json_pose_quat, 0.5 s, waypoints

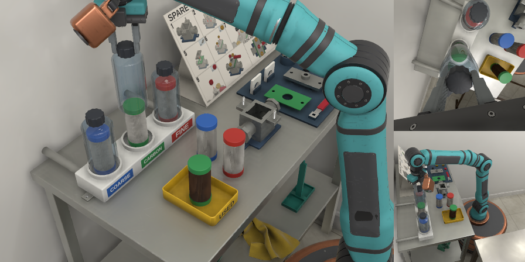R 594 349 1193, 0 0 -100, -63 -78 0, 40. Camera -322 812 1815, 61 -44 -66, -60 -80 -2
{"arm": {"position": [0.594, 0.349, 1.193], "rotation": [0.001, -0.943, 0.334, 0.002], "gripper": 0.040}}

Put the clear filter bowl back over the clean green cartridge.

{"arm": {"position": [0.595, 0.348, 1.103], "rotation": [0.000, -0.979, 0.203, 0.000], "gripper": 0.031}}
